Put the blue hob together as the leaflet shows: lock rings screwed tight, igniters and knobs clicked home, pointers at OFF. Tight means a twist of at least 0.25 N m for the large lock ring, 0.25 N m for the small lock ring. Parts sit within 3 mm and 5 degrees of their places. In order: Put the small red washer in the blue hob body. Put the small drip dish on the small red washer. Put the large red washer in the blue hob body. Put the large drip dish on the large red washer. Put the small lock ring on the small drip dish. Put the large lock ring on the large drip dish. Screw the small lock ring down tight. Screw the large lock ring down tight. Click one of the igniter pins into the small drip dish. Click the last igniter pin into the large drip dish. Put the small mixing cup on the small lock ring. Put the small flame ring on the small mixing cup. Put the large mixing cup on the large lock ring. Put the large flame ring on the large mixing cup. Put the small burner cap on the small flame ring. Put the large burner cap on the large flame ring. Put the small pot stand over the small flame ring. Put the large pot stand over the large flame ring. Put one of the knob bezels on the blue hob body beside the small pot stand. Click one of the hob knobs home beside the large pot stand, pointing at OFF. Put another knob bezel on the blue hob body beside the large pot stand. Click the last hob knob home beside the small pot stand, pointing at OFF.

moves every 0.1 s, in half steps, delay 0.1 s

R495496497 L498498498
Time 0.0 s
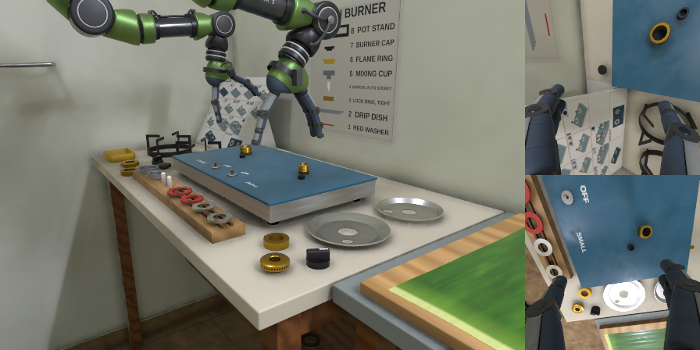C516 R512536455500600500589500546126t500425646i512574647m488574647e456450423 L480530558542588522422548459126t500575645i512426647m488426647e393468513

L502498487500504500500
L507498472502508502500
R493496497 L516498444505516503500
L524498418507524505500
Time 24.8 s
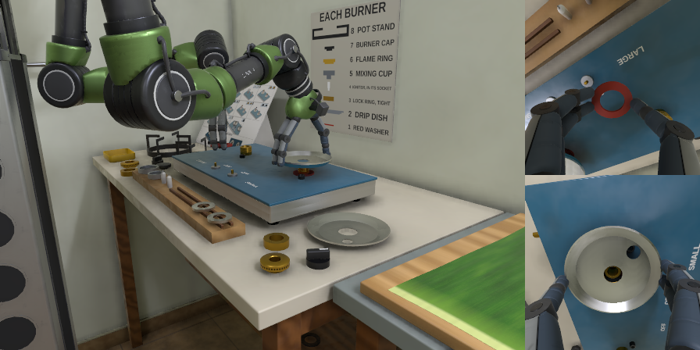C516 R523552475499600501415500447126t500429646i512572646m488571646e458510396 L473549507500600499499501600050t500534646i512467647m488467647e386509486

L563500612502424500500
L560508607502442500500
L552516594502458500500
L537524568
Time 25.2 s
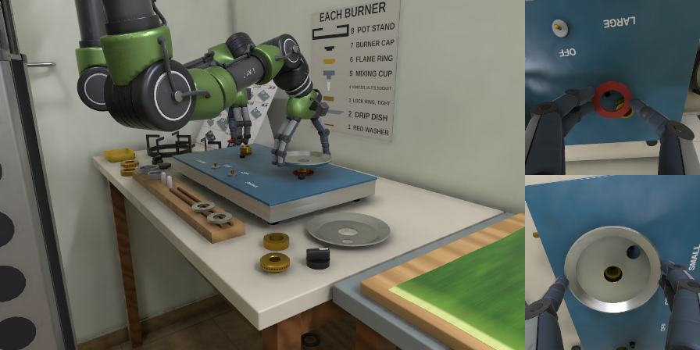C516 R523552475499600501415500447126t500429646i512572646m488571646e458510396 L483550524500600499460501592050t500534646i512467647m488467647e406511486

L522526541
Rt500514504i500486504m500487504 L510520519
hold
hold
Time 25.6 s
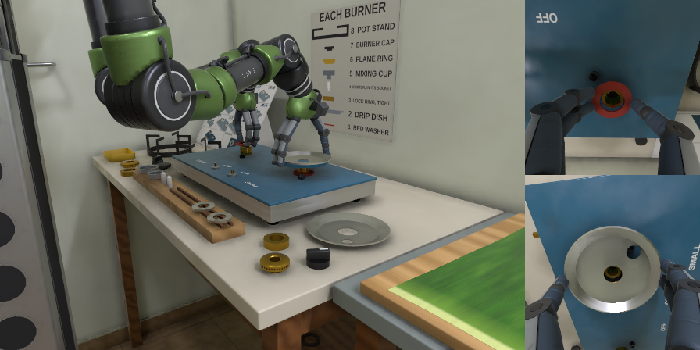C516 R523552475499600501415500447126t500428645i512571646m488571647e458510396 L486553531500600499454500589050t500534646i512467647m488467647e414511488

hold
hold
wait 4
L498500498
L498506498
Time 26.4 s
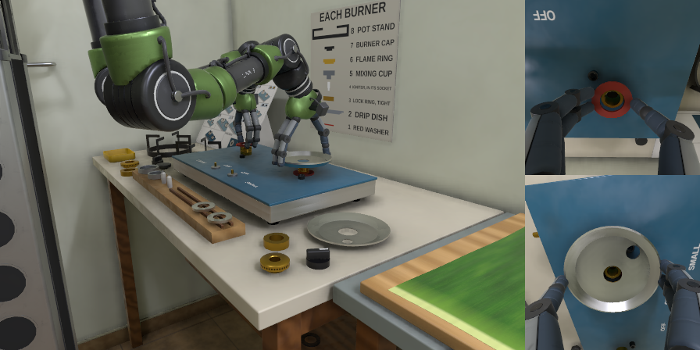C516 R523552475499600501415500447126t500428645i512571646m488571647e458510396 L487554531500600500454500589050t500534646i512467647m488467647e414511488

L498510498
L498512498
L498512498
Rt500515504m500489503 L498512498
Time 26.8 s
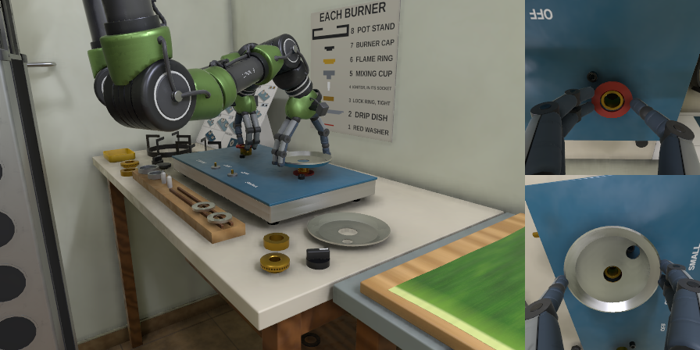C516 R523552475499600501415500447126t500428645i512571646m488571647e458510396 L486555531500600500454500589050t500534646i512467647m488467647e414511488

L498514498
L500514498
L500514498
L500512498
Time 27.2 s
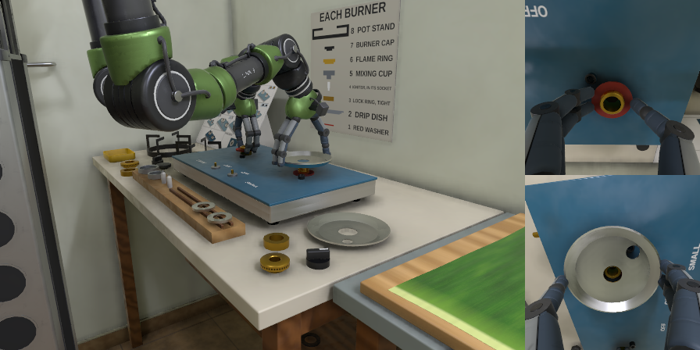C516 R523552475499600501415500447126t500428645i512571646m488571647e458510396 L486558531500600500454500589050t500534646i512467647m488467647e413511488

L498510498
hold
hold
L500500500
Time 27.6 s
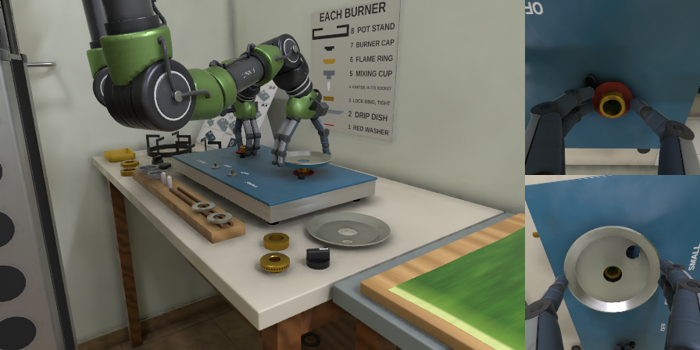C516 R523552475499600501415500447126t500428645i512571646m488571647e458510396 L486559531500600500454500589050t500534646i512467647m488467647e413511488

hold
hold
hold
L498498498t500495499i500504499m500503499
L498496498t500501500i500501500m500501500
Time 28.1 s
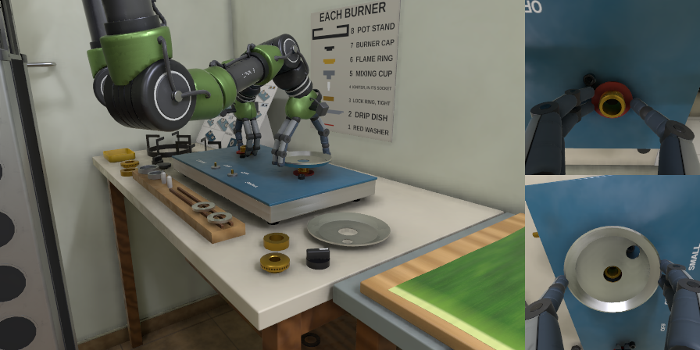C516 R523552475499600501415500447126t500428645i512571646m488571647e458510396 L487559531500600500454500589050t500534646i512467647m488467647e413511488

Lt500502500i500498500m500499500
L498496498t500502500i500497500m500497500
Lt500503500i500496500m500496500
Lt500503500i500496500m500496500
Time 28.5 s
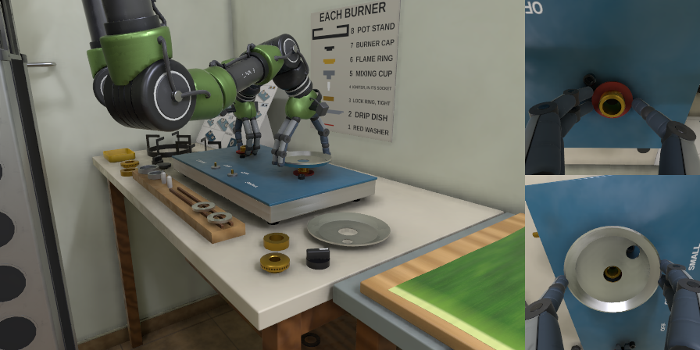C516 R523552475499600501415500447126t500428645i512571646m488571647e458510396 L486559531500600500454500589055t500536646i512464647m488465647e413511488

Lt500503500
Li500499500
L500498498
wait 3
R500498498
hold
R500500498
R500504498
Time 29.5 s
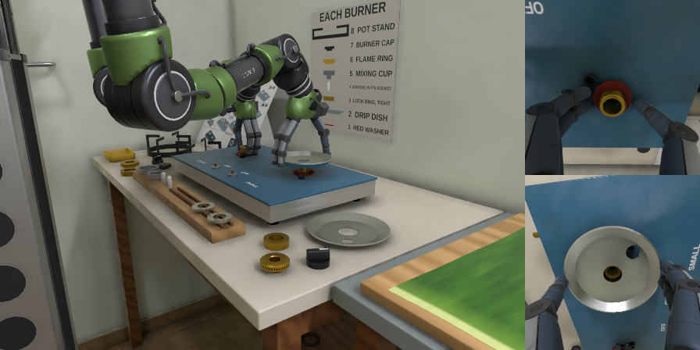C516 R523552475499600501415500447126t500428645i512571646m488571647e458510396 L487559531500600500454500589061t500540646i512462647m488462647e413511488

R500508498
R498512498
R498514498
R498514498
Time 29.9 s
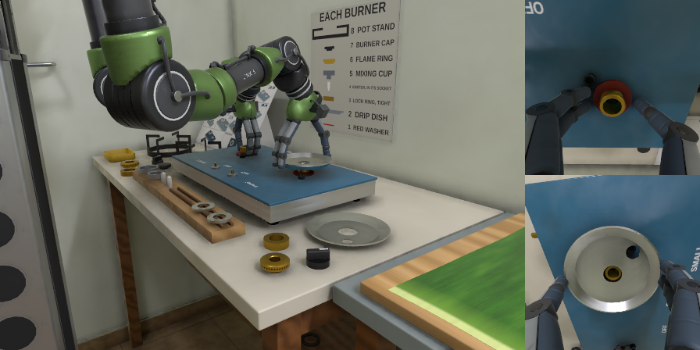C516 R523554475499600501415500447126t500428645i512571646m488571647e458510396 L487559531500600500454500589061t500540646i512462647m488462647e413511488

R498514498
R500512498
R500512498
R500512498
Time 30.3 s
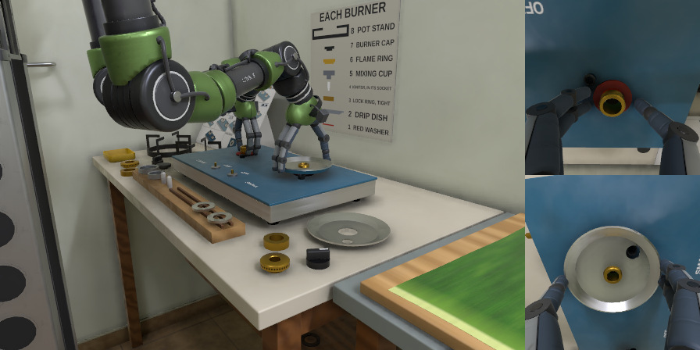C516 R523556475499600501415500447126t500428645i512571646m488571647e458510395 L487559531500600500454500589061t500540646i512462647m488462647e413511488

R498512498
R498512498
R498510498
hold
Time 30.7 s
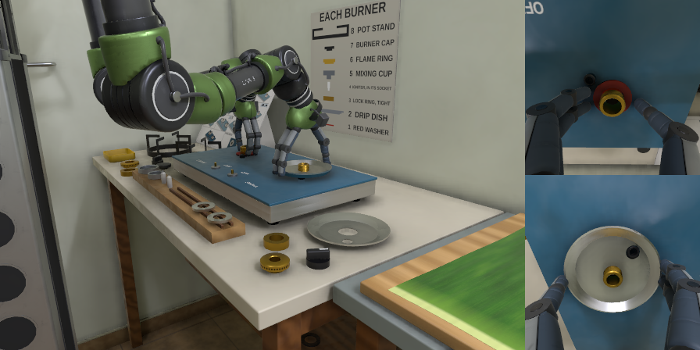C516 R523558475499600501415500447126t500428645i512571646m488571647e458510395 L487559531500600500454500589061t500540646i512462647m488462647e413511488

hold
hold
L498482498
L498462500
L496436503
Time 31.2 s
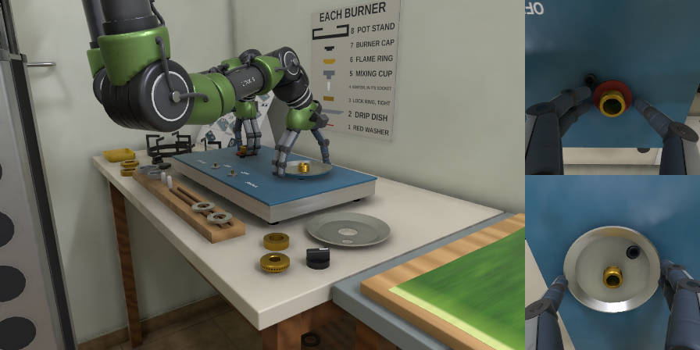C516 R523559475500600501415500447126t500428645i512571646m488571647e458510395 L486558531500600500454500589061t500540646i512462647m488462647e413511488

L491420506
L484422513
L477436518
L477460518
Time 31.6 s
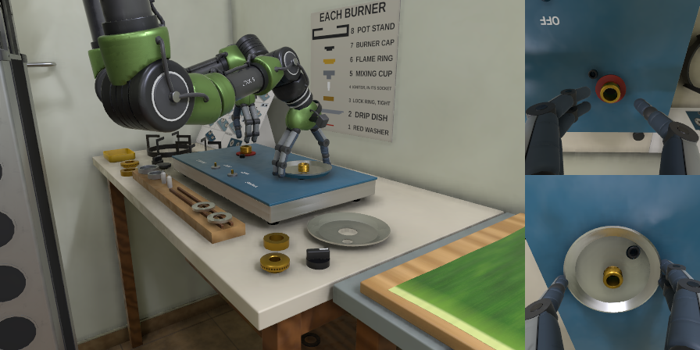C516 R523559475500600501415500447126t500428645i512571646m488571647e458510395 L486548532500600500454500589061t500540646i512462647m488462647e414511489

L481482516
hold
hold
L496500501
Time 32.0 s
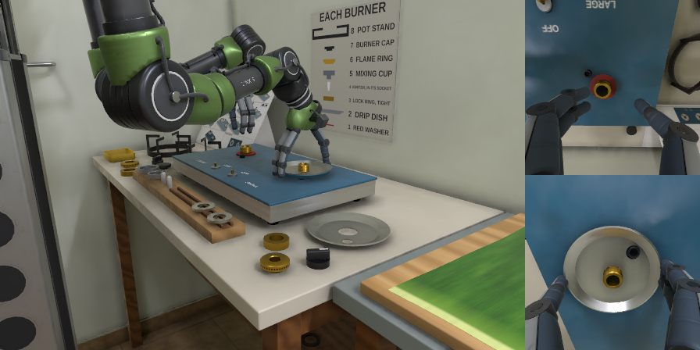C516 R523559475500600501415500447126t500428645i512571646m488571647e458510395 L483544535500600500454500589061t500540646i512462647m488462647e414511489

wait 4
R498504498t500508502i500493502m500495501
Rt500499500i500500501m500500501
Rt500499500i500501500m500501500
R500502498t500498500i500502500m500502500
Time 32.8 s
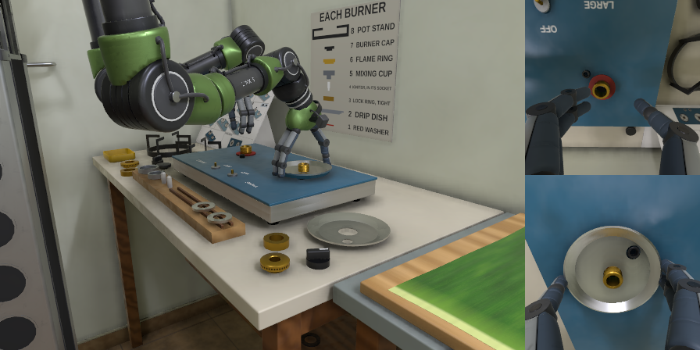C516 R523559475500600501415500447126t500427645i512572646m488572646e458510395 L482544535500600500454500589061t500540646i512462647m488462647e413511489

R500500498t500497500i500503499m500503499
Rm500503499
hold
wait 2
R498498498498500498500t500496497i500505497m500505497
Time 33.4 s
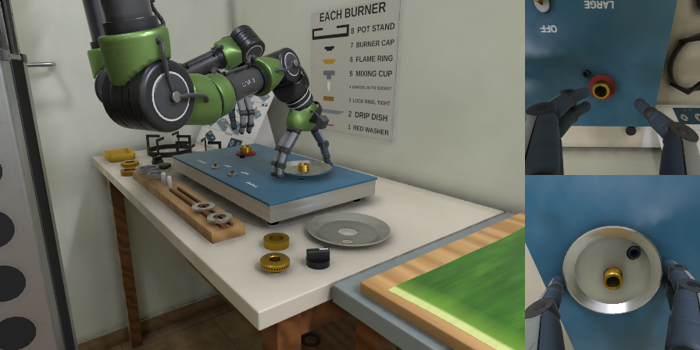C516 R523559475499600501415500447126t500423645i512576645m488576646e458510395 L482544535500600500454500589061t500540646i512462647m488462647e413511489

Rt500506501i500497501m500496501
R498498498t500506502i500497502m500496502
Rt500503502i500497502m500497502
Rt500507501i500495501m500494501
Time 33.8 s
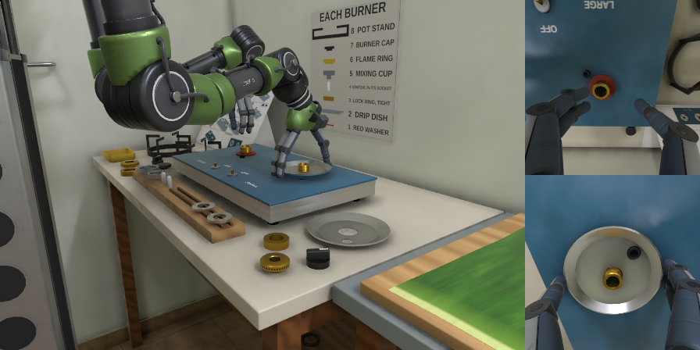C516 R523559474500600500415500447126t500426645i512575646m488574646e458510395 L482544535500600500454500589061t500540646i512462647m488462647e413511489

Rt500501500m500499500
Ri500499501m500499501
Rt500504502i500497502m500496502
Rt500509504i500494503m500494503
Rt500508503m500494502
R498500498500496500500i500494502
hold
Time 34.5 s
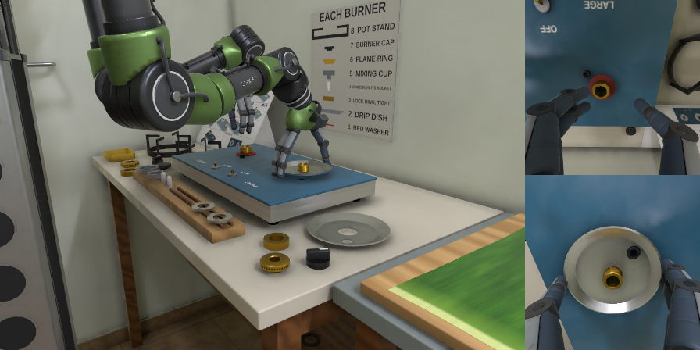C516 R523559475500600500415500447126t500428646i512573647m488573647e458510395 L482544535500600500454500589061t500540646i512462647m488462647e413511489

R498500498500496500500
hold
R500500498
hold
hold
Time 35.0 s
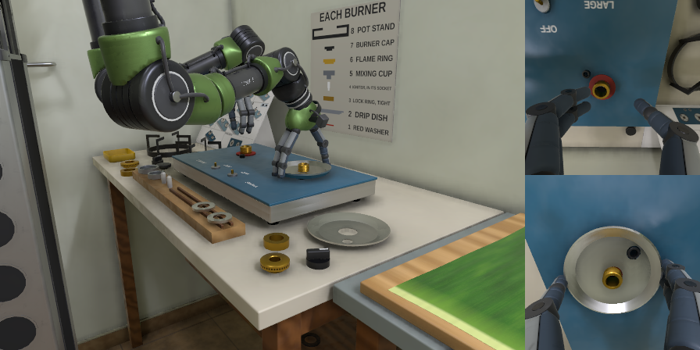C516 R523559475500600500416500445126t500428646i512573647m488573647e458510395 L482544535500600500454500589061t500540646i512462647m488462647e413511489

R500500498500504500500
R500500498500508500500
hold
hold
hold
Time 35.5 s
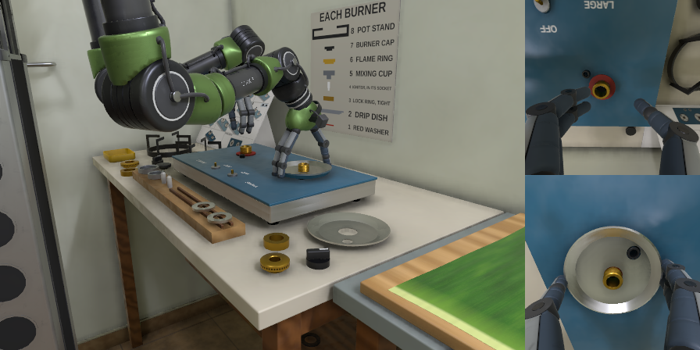C516 R523559474500600499415500448126t500428646i512573647m488573647e458510395 L482544535500600500454500589061t500540646i512462647m488462647e413511489

hold
hold
R498500498500496500500
R498500498500492500500
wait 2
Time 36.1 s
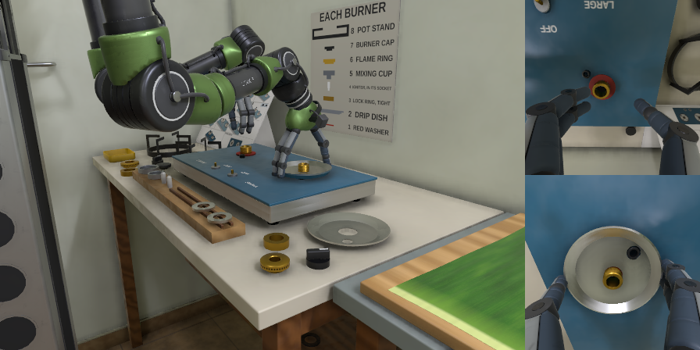C516 R523559474500600499415500447126t500428646i512573647m488573647e458510395 L482544535500600500454500589061t500540646i512462647m488462647e413511489

hold
hold
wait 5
R500500498500504500500
R500500498500508500500
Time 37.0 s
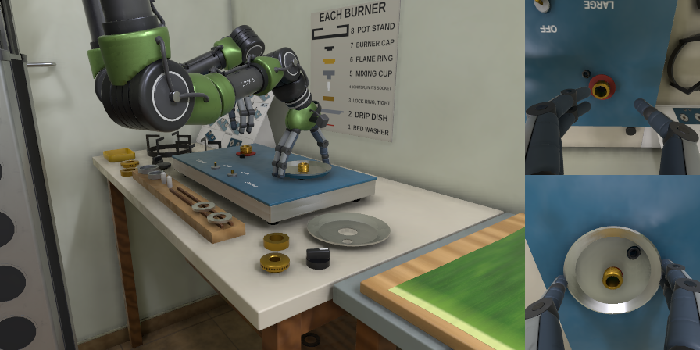C516 R523559474500600499416500445126t500428646i512573647m488573647e458510395 L482544535500600500454500589061t500540646i512462647m488462647e413511489

hold
hold
hold
hold
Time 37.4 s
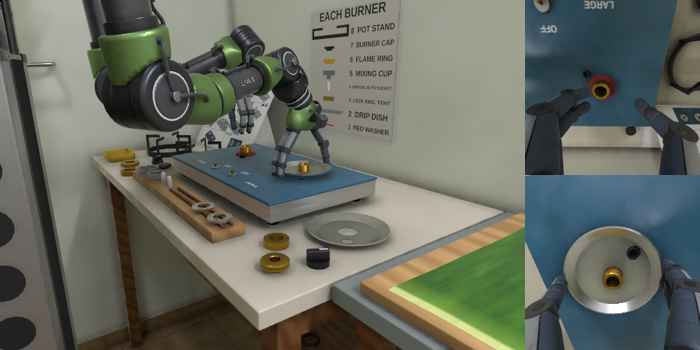C516 R523559474500600499414500448126t500428646i512573647m488573647e458510395 L482544535500600500454500589061t500540646i512462647m488462647e413511489

hold
R498500498500496500500
R498500498500492500500
hold
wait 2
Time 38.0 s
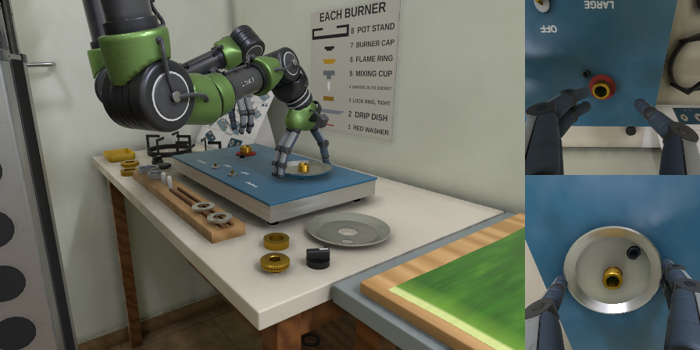C516 R523559474500600499416500446126t500428646i512573647m488573647e458510395 L482544535500600500454500589061t500540646i512462647m488462647e413511489

hold
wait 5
R500500500500504500500
R500500500500508500500
hold
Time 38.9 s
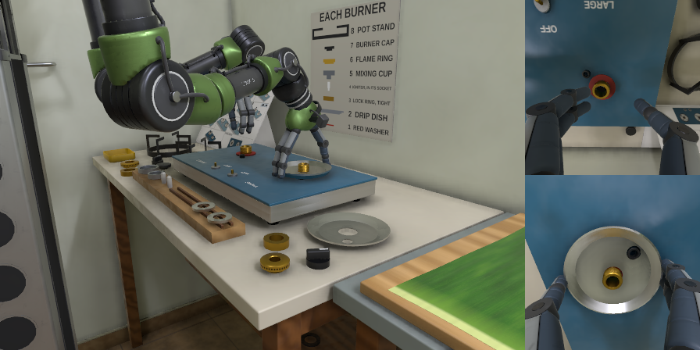C516 R523559474500600499416500446126t500428646i512573647m488573647e458510395 L482544535500600500454500589061t500540646i512462647m488462647e413511489

R498500498
Rt500508503
hold
hold
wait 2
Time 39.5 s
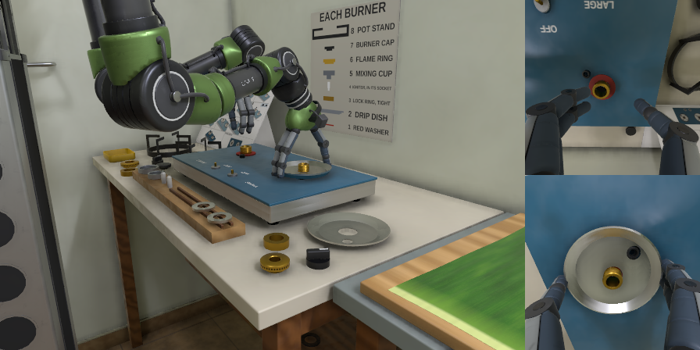C516 R523559474500600499414500448126t500428646i512573647m488573647e458510395 L482544535500600500454500589061t500540646i512462647m488462647e413511489

hold
R500500498500496500500
R500500498500492500500
hold
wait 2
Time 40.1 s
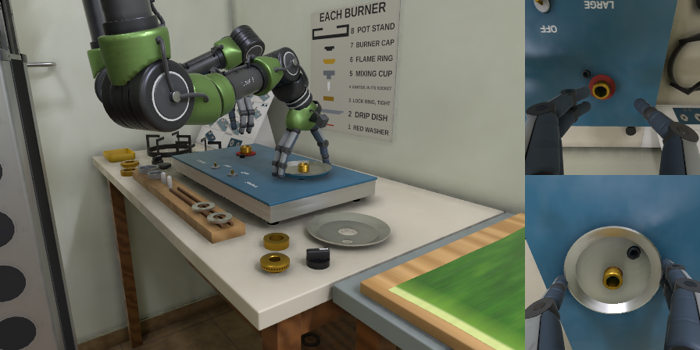C516 R523559474500600499416500446126t500428646i512573647m488573647e458510395 L482544535500600500454500589061t500540646i512462647m488462647e413511489

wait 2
Rt500504501i500497501m500498501
R498502498t500499500i500499500m500499500
Rt500498500i500501500m500501500
R498500498t500497500i500503499m500503499
Rt500497499i500504498m500504498
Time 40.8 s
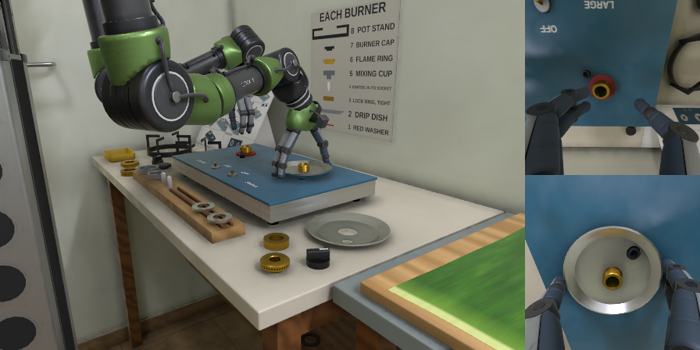C516 R523559474500600499416500445126t500425645i512574646m488574646e458510395 L482544535500600500454500589061t500540646i512462647m488462647e413511489

Rt500495497i500505497m500505497
Rt500495497
Rm500503498
hold
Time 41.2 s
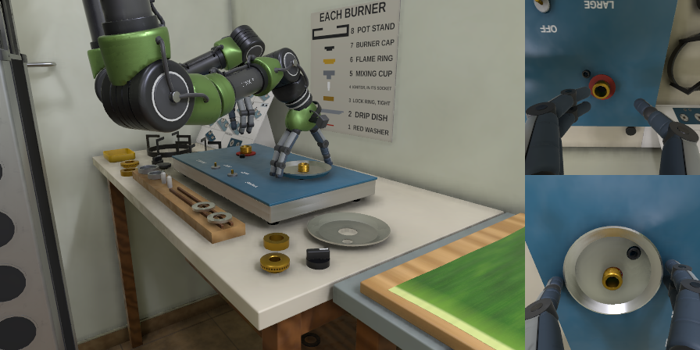C516 R523559474500600499416500445126t500419643i512579643m488579643e457510395 L482544535500600500454500589061t500540646i512462647m488462647e413511489

Rt500499499
R500494500i500501500 L501498496
R500478500 L512492486
R499460496t500505503i500496502m500497502 L529488472504498497500
R498448478502502500500t500511504i500487504m500490504 L560486459506494491500
R497448452500508500500t500512503i500487503m500489503 L590490447509490482500
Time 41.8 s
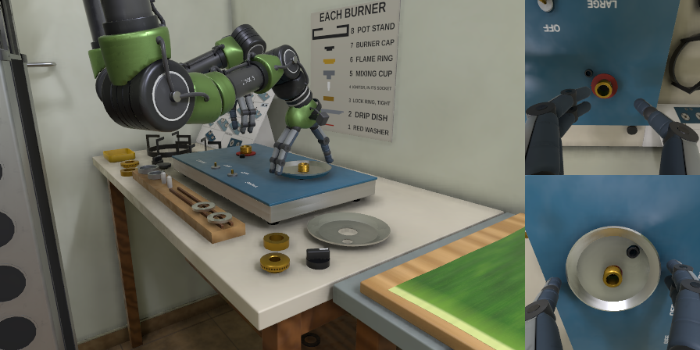C516 R523557474500600499416500445126t500420642i512580644m488579643e458510395 L484543534500600500454500589061t500540646i512462647m488462647e414511489

R497462419500520500500t500511501i500490501m500491502 L618492444511484474500
R499476392500536500500t500512500i500488500m500488501 L636494443510478466500
R498488378500554500500t500512500i500488500m500487500 L644496443507470458500
R499494374500570500500t500512500i500488500m500488500 L644496443500464455500
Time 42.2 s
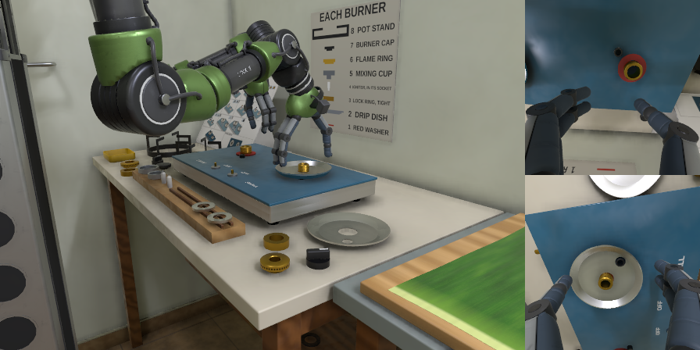C516 R523550465500600500412500453113t500435646i512564647m488566647e454511390 L500542526511599506447501585061t500540646i512462647m488462647e422510489

R498498376498580500500t500511500i500488500m500489500 L638498442489456453500
R498498378498586500500t500511500i500488500m500488500 L629500440481450451500
R496500381498588498500t500511500i500488500m500488500 L619500438473442450500
R496502381498590498500t500511500i500490500m500488500 L608502433465436454500
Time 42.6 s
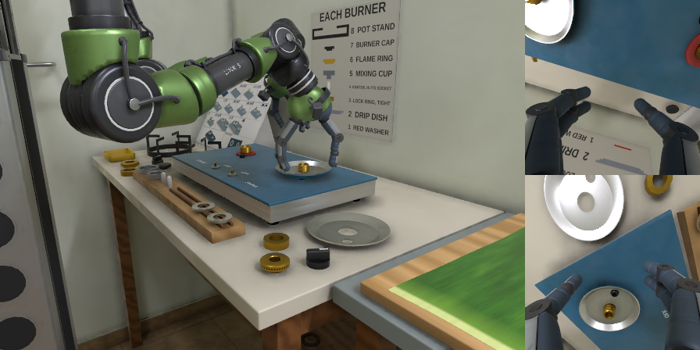C516 R523550446500600500401500490083t500450646i512548647m488551647e448511382 L523542517533594509432517572061t500540646i512462647m488462647e433508489

R498508378498588498500t500505500i500495500m500495500 L595500428456428459500
R498514376498584500500t500504500i500496500m500495500 L582500426449424465500
R497528372498574500500t500503500m500498500 L567500423444418472500
R497540374498562500500t500506499i500495500m500495500 L551500422440414481500
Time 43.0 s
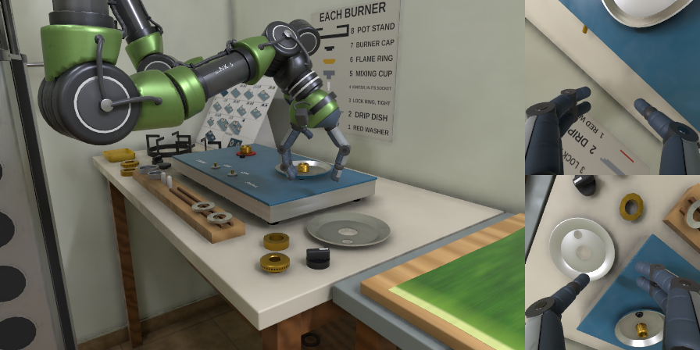C516 R523551427500600500407500536064t500459646i512540647m488541647e442511378 L540542507552585506420546538061t500540646i512462647m488462647e441505489

R496558391498544498500t500502500i500499500m500499500 L534500421437410491500
R497568415498526498500t500499500m500499500 L520500419435410502500
R496564446 L504500420437410514500
R497552470i500501500 L490500421439410523500
